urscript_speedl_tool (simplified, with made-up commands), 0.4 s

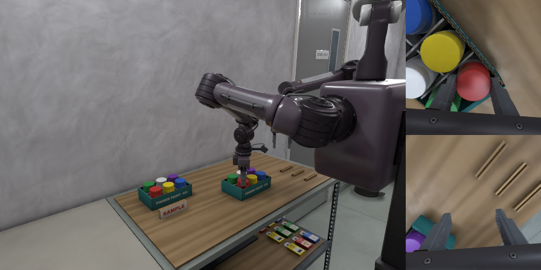R 393 383 1190, 0 100 -1, 99 0 -12, 62. L 164 470 979, 0 100 0, -12 0 -99, 46. Base. Camera 553, -1 26 97, 100 2 0

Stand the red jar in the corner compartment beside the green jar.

right: speedl(in_tool([0.000, 0.000, 0.000, 0.00, 0.00, 0.00]), a=5)
right: rq_move(110)
left: speedl(in_tool([0.000, 0.000, 0.000, 0.00, 0.00, 0.00]), a=5)
left: rq_move(111)
set_base([0.000, 0.000, 0.000])
